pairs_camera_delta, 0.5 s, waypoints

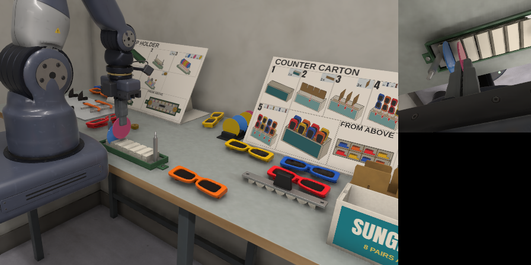R -216 -33 877, -5 93 35, 80 25 -55, 1. Base. Camera 1180, 5 -93 -35

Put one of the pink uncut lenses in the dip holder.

position x=-1 y=+13 z=+5 rotation rx=+0.2 ry=+0.2 rz=+0.1 grip=-1 | base forward=+0 left=+0 turn_left=+0.0
